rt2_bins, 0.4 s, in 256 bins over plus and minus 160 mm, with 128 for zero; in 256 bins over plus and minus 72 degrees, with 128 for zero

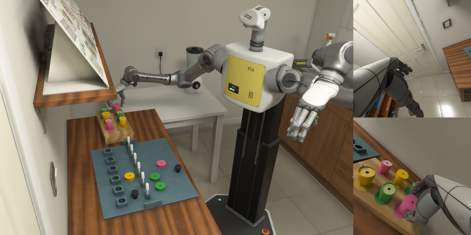R 386 -743 976, 2 -1 -100, 95 -30 2, 41, tips 14 21 134, 26 79 135, 6 79 135, -11 47 60. L 510 482 1426, 0 0 -100, -100 0 0, 104, tips 9 10 133, 25 -112 135, 7 -113 135, -11 -113 131. Base. Camera 1328 794 1901, -60 -63 -49, -73 68 2

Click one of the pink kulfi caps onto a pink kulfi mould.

0 127 128 122 128 127 128 145 127 116 130 129 135 129 128 135 129 128 128 128 128 128 128 128 128 128 0 128 128 128 128 128 128 128 128 128 128 128 128 128 128 128
